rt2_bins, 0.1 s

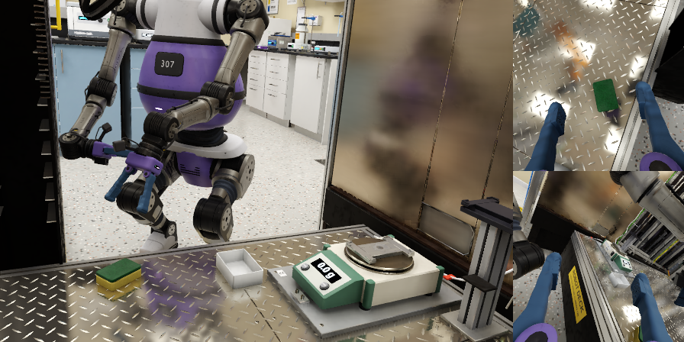R 386 17 222, -30 95 -7, 89 30 35, 100. L 684 217 203, 56 -11 -82, -19 -98 0, 100. Camera 1473 845 598, -90 -33 -29, -37 93 7

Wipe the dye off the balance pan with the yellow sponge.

0 128 128 122 128 128 128 0 128 128 122 128 128 128 0
